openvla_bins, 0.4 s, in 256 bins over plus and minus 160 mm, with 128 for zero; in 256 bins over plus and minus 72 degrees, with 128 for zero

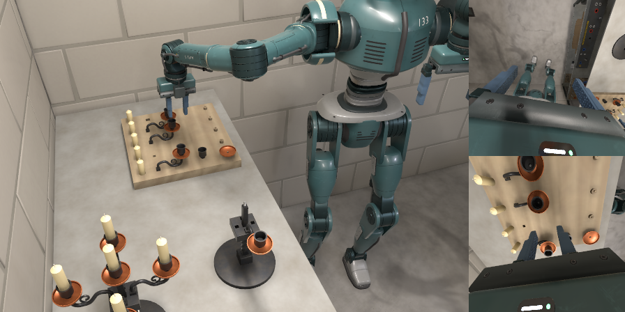R -182 -142 1373, -4 77 64, 94 -20 29, 39. L 486 -136 984, 2 78 63, -99 8 -7, 110. Base. Camera 1780, -2 -78 -63

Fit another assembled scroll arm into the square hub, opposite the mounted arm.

96 95 192 124 148 143 90 128 128 128 128 128 128 255 128 128 128
